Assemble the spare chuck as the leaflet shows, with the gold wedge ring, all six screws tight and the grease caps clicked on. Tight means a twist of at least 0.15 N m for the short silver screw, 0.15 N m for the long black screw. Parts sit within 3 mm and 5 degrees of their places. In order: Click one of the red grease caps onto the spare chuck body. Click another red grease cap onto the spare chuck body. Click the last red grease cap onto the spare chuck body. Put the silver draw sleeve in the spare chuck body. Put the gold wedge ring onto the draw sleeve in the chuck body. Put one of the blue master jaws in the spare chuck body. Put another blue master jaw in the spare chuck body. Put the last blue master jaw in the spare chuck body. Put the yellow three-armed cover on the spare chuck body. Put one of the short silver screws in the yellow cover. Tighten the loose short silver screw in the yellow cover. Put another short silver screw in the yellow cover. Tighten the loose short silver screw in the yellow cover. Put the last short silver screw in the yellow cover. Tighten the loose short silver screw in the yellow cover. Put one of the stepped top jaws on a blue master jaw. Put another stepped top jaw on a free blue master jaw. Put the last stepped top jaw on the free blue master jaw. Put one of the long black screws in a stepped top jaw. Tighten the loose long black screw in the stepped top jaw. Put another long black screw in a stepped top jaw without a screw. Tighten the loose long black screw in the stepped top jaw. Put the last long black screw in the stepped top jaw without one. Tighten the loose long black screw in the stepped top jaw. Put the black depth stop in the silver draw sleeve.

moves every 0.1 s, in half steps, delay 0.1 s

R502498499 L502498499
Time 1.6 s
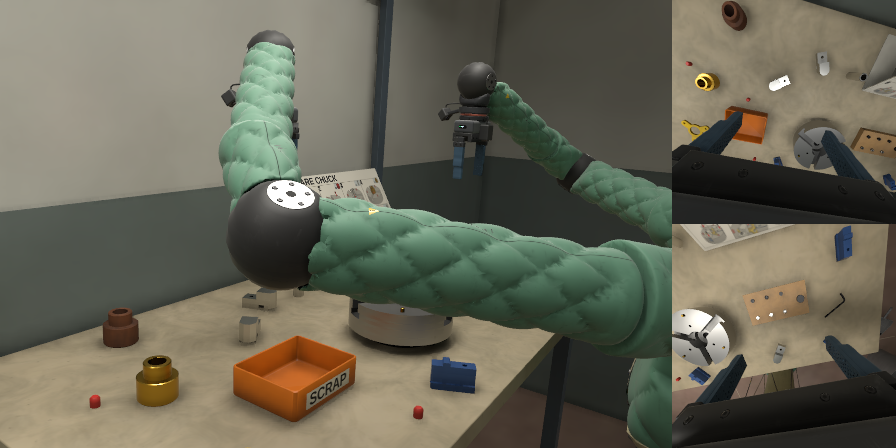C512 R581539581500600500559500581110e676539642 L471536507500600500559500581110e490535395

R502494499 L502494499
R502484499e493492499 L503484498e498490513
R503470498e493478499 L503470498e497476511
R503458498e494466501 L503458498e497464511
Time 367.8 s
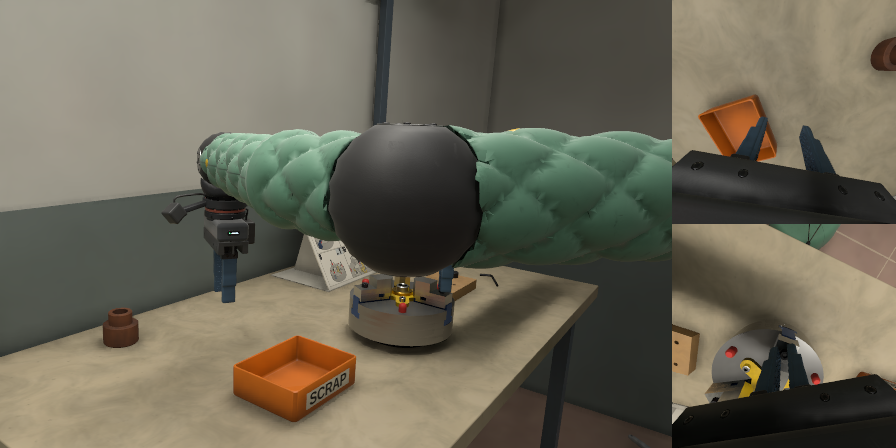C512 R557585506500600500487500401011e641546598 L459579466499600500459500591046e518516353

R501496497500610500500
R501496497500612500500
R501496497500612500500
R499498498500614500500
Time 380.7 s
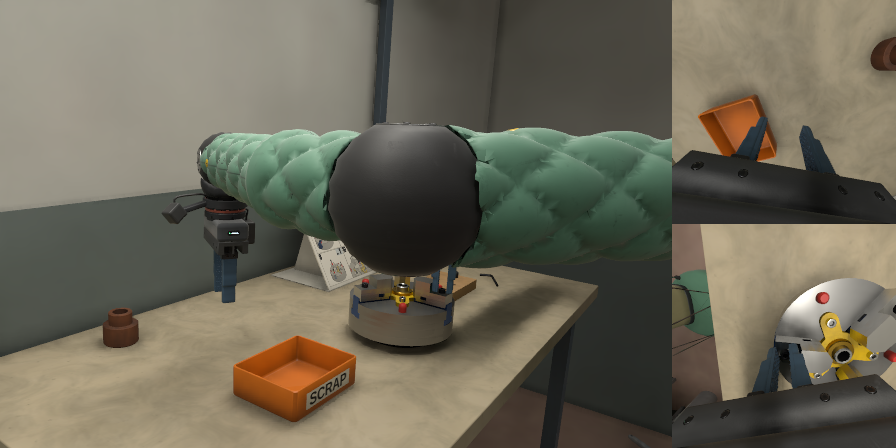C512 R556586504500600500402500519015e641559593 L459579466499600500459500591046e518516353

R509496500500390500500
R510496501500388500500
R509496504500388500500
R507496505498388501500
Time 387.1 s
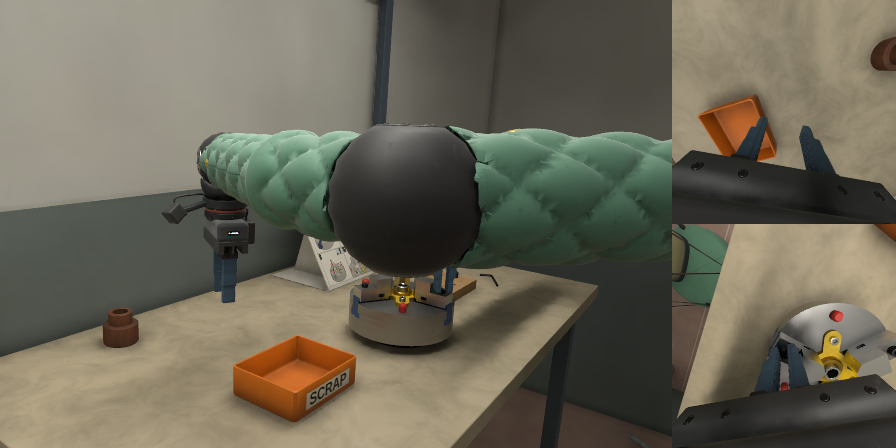C512 R556586505500600500400500490012e641555595 L459579466499600500459500591046e518516353

hold
R502498499500530500500e491466505
R502498499500558500500
R502498499500568500500e494496497
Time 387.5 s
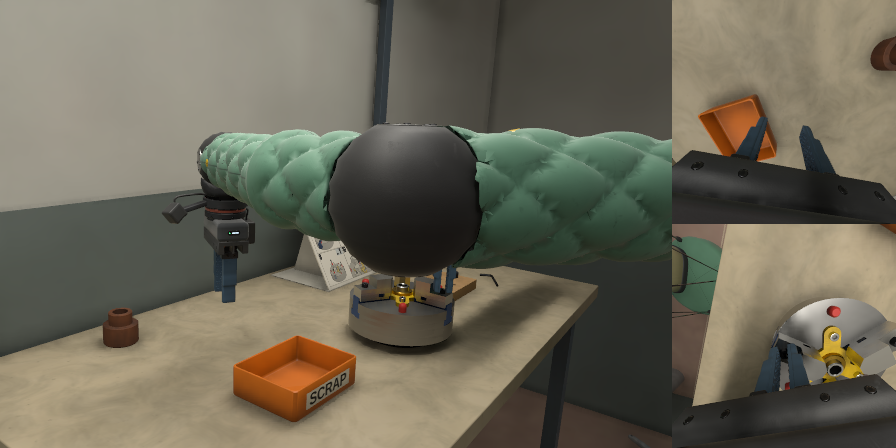C512 R556586505500600500400500505012e640552596 L459579466499600500459500591046e518516353

R503498501500566500500
R503498501500542500500
R504498500500516500500
hold
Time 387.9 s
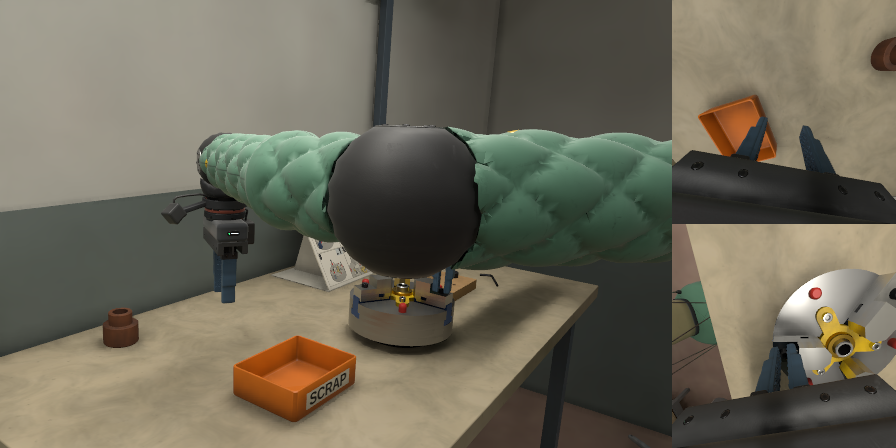C512 R555586505500600500409500542011e640552596 L459579466499600500459500591046e518516353

hold
R504498500500498500514
R504498500500498500505
hold
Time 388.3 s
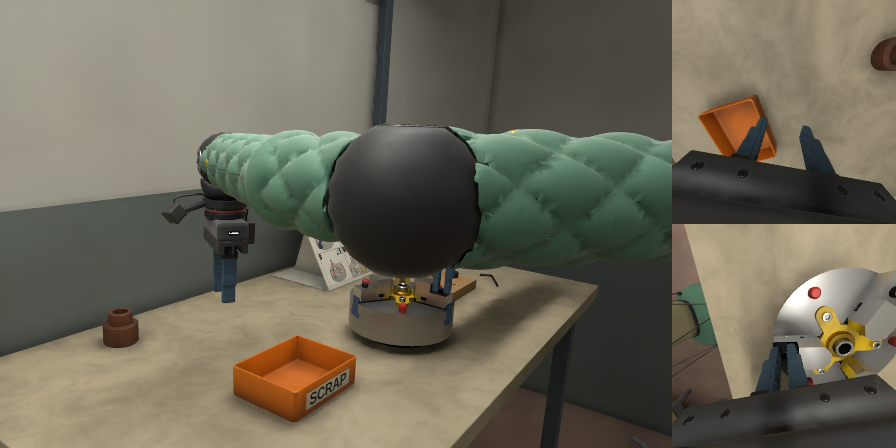C512 R556586505500600500409500542019e640552596 L459579466499600500459500591046e518516353

hold
hold
hold
R502498499500492500500
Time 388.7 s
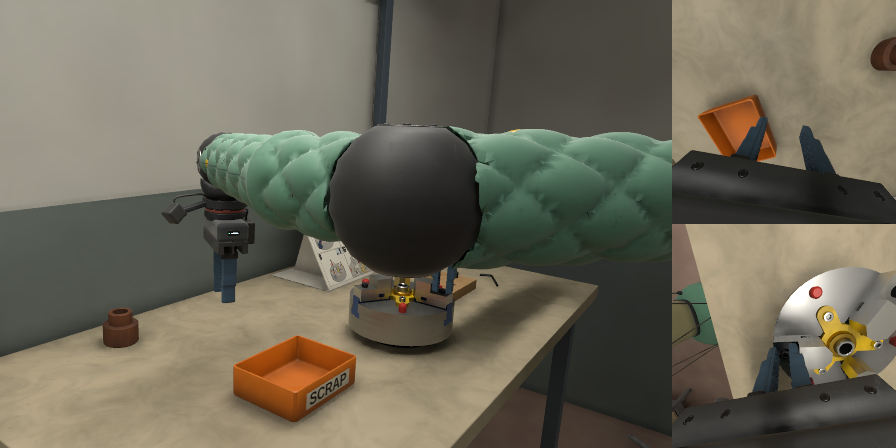C512 R556586505500600500409500542015e640552596 L459579466499600500459500591046e518516353

R503498498500452500500
R505498497498410501500
R507496496498392501500
R509496500501388502500
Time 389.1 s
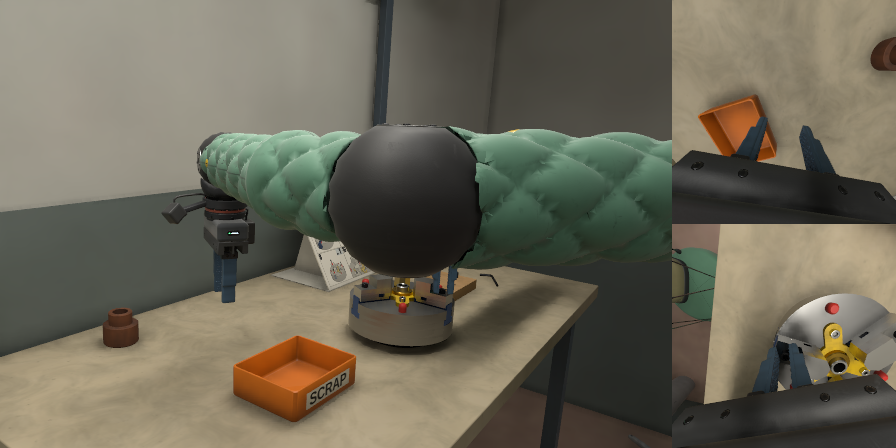C512 R556586504501600500400501498015e640550596 L459579466499600500459500591046e518516353

R510496501501390502500
R509496504500392500500
R506496506500392500500
R501496506500396500484
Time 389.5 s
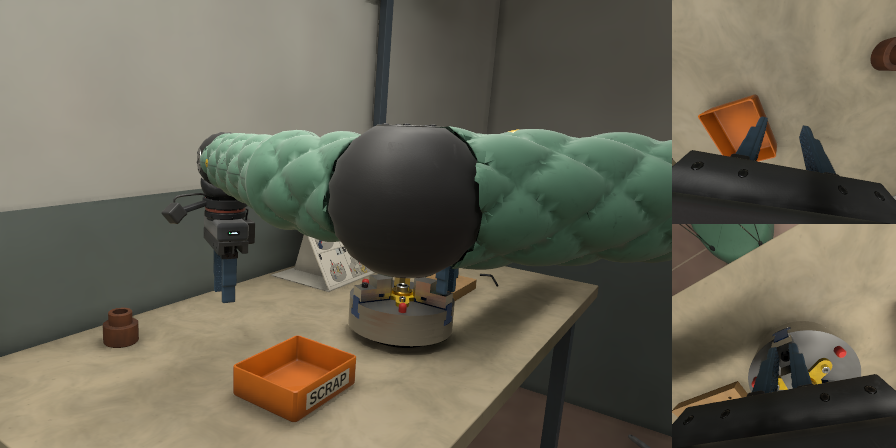C512 R557586505500600501434500425015e640545598 L459579466499600500459500591046e518516353

R500498504500430500500
R501498502500472500500
hold
R502498499500504500500
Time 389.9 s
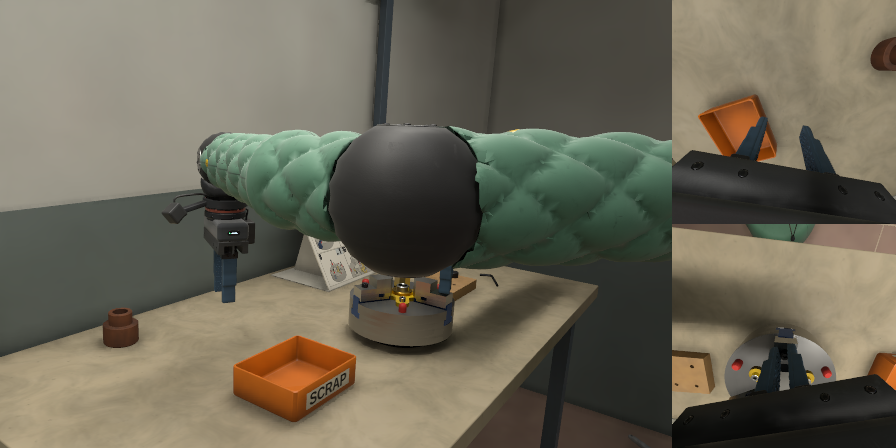C512 R557586505500600500471500404012e641542599 L459579466499600500459500591046e518516353

R502498499500536500500
R499498498500576500500
R499498498500600500500
R501498497500606500500
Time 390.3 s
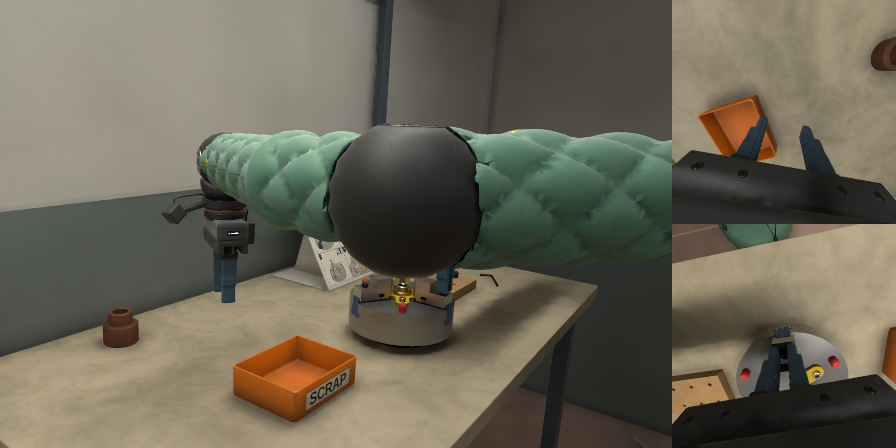C512 R557586505500600500438500421012e640543598 L459579466499600500459500591046e518516353

R501498497500606500500
R502498499500602500500
R500498500500572500500
R503498501500530500500
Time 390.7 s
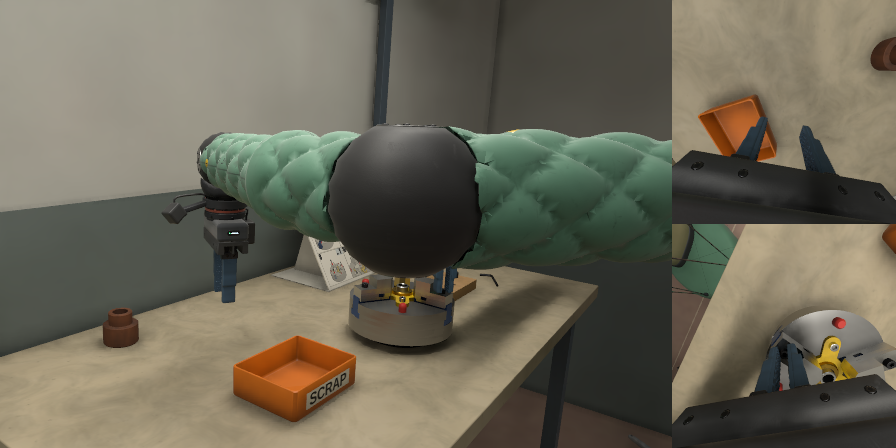C512 R556586505500600500401500484012e640548597 L459579466499600500459500591046e518516353

hold
hold
R503498501500530500500e494502494
R501498502500560500500
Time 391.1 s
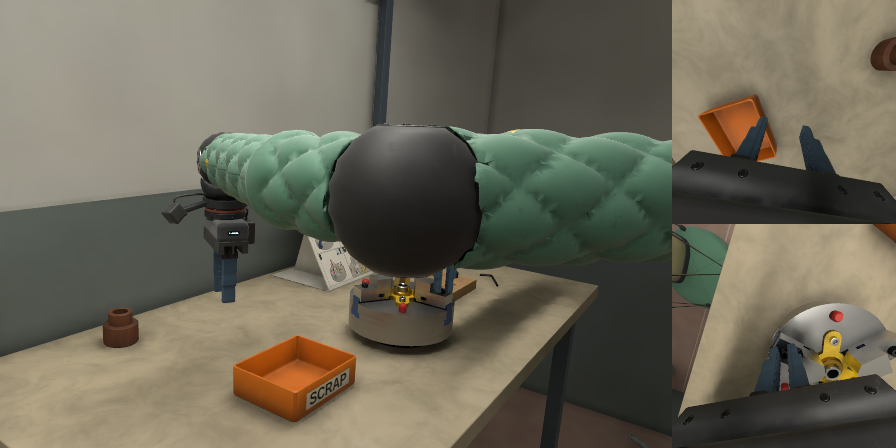C512 R556586505500600500400500493012e640549597 L459579466499600500459500591046e518516353

R501498502500570500500
R502498499502566499500
R503498498502540499500
R503498498
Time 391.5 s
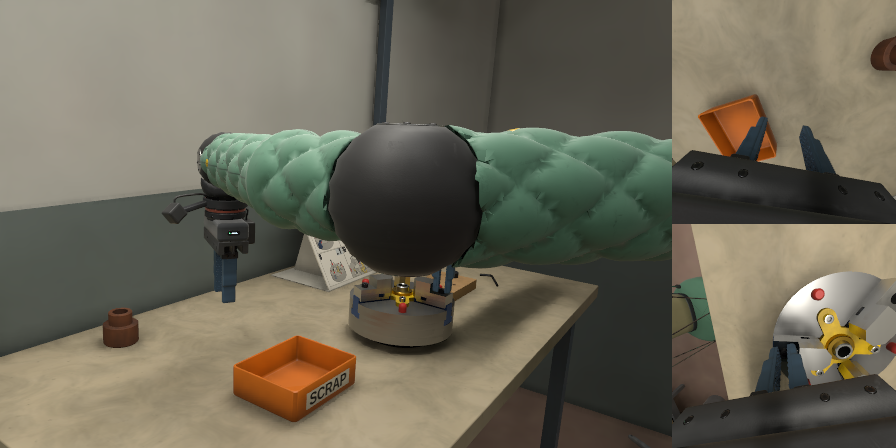C512 R556586505500600501408500540011e640551596 L459579466499600500459500591046e518516353

hold
hold
R503498498498498501515
R503498498498498501505
hold
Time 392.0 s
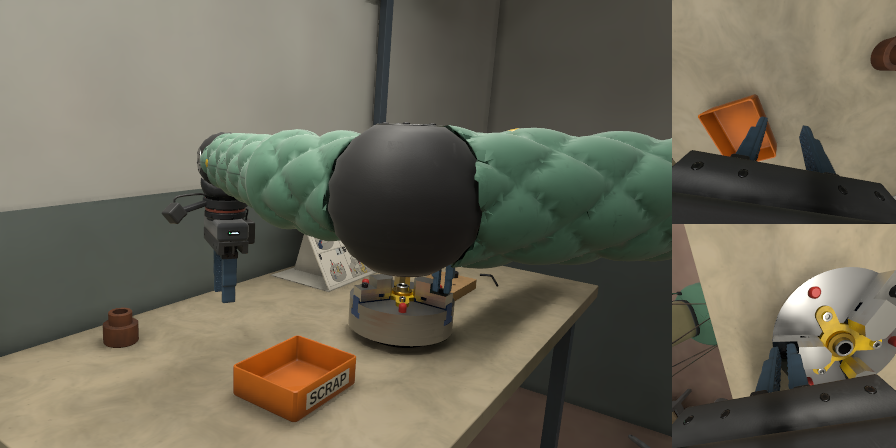C512 R556586505500600500409500542010e640552596 L459579466499600500459500591046e518516353

hold
R498498501500474500500
R503498498500430500500
R505496497500398500500
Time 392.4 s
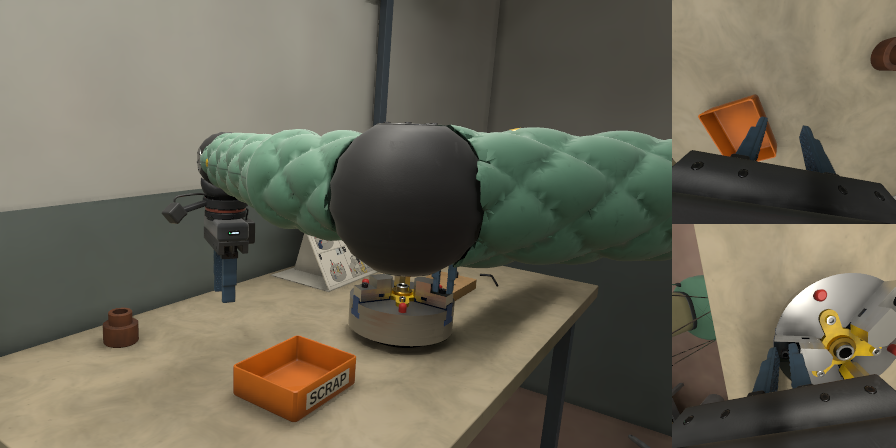C512 R556586504501600500404500528015e640551596 L459579466499600500459500591046e518516353

R508496498500388500500
R509496500498390501500
R510496501498388501500
R509496504500388500500
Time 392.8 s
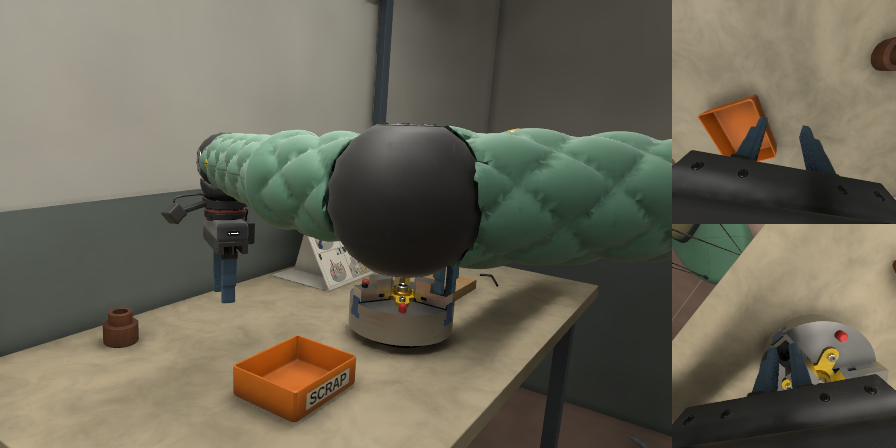C512 R557586504500600500414500449015e640546597 L459579466499600500459500591046e518516353

R506498506500390500500
R504498507498392501500
R504496507498392501500
R503496505500392500500
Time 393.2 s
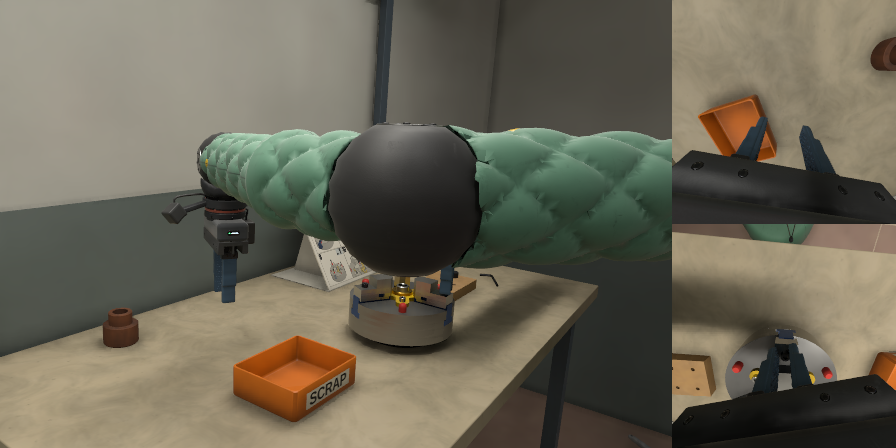C512 R558586505500600500479500402015e641542599 L459579466499600500459500591046e518516353

R500496504500396500500
R500496504500394500500
R499498503498394501500
R498498501498402501485
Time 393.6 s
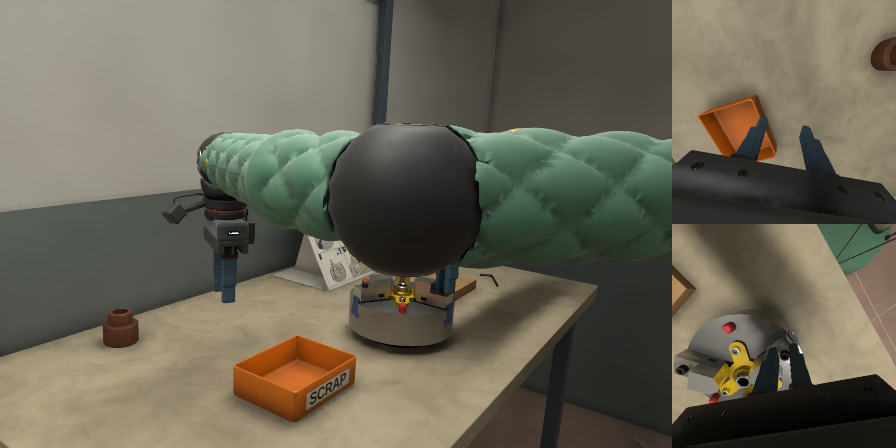C512 R557586506500600500555500416015e641538600 L459579466499600500459500591046e518516353

R499496503500440500500
R501496502
hold
R503496501499512503500
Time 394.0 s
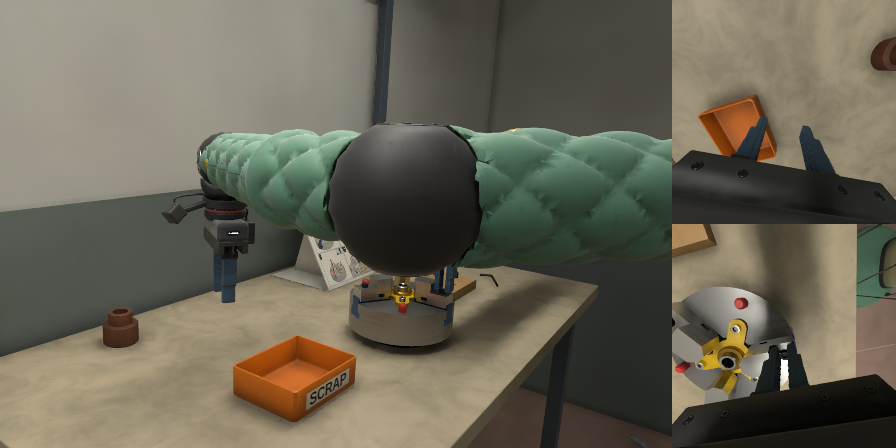C512 R557586506501600500581499442011e641536600 L459579466499600500459500591046e518516353

R502496499501550502500e495506496
R503496498500590500500
R503496498500610500500
R502498499500610500500
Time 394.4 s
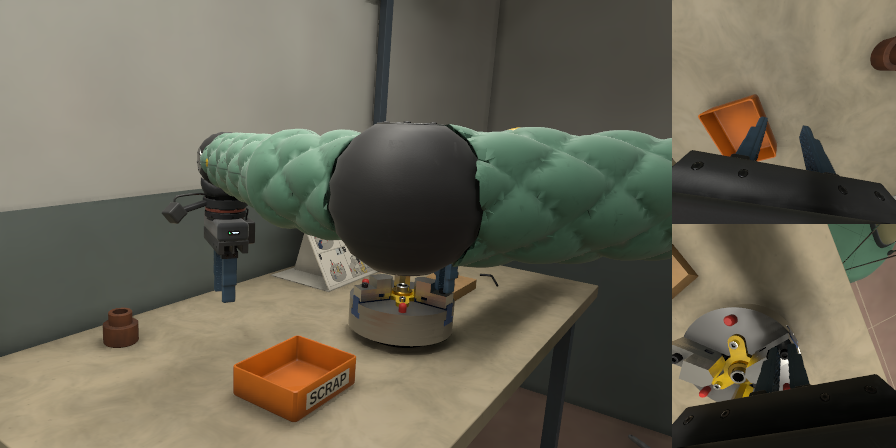C512 R557586506500600500548500412012e641537600 L459579466499600500459500591046e518516353

R501498497500608500500
R502498496501606502500
R503498498501606502500
R501498497500610500500
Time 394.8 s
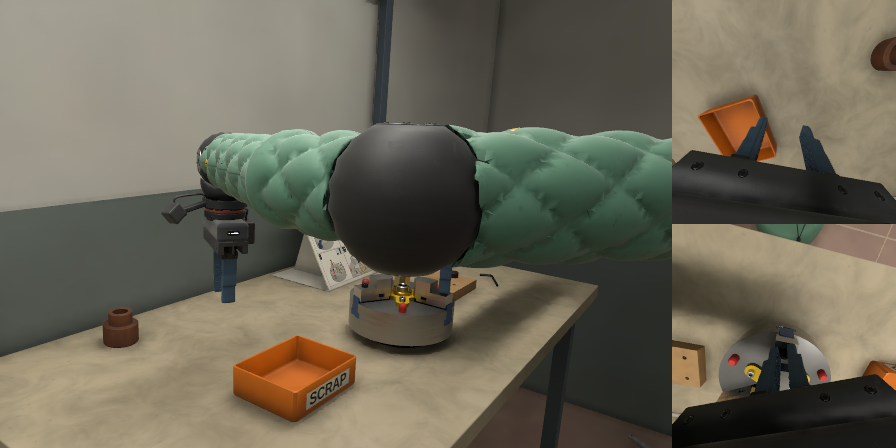C512 R557586505499600500471500404012e641541599 L459579466499600500459500591046e518516353

R501498497499610498500
R501498497500608500500e491520489
R501498497500606500500
R500498500500596500500
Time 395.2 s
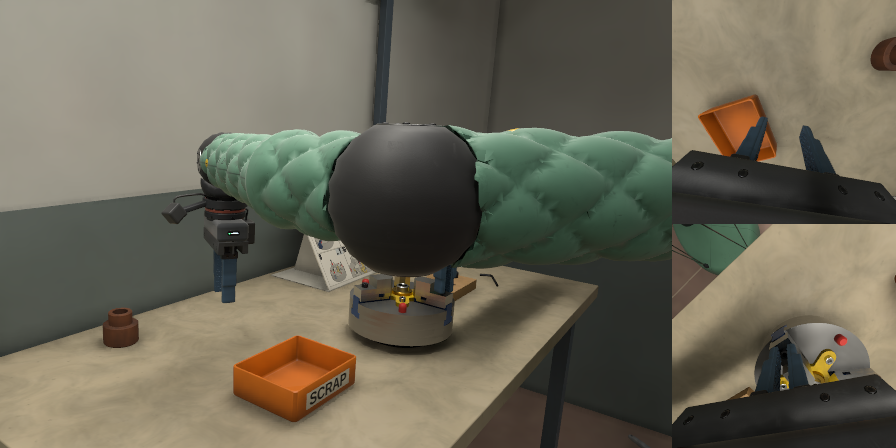C512 R556586505500600500411500455011e640545598 L459579466499600500459500591046e518516353

R500498500500562500500
hold
R503498498500504500500
hold
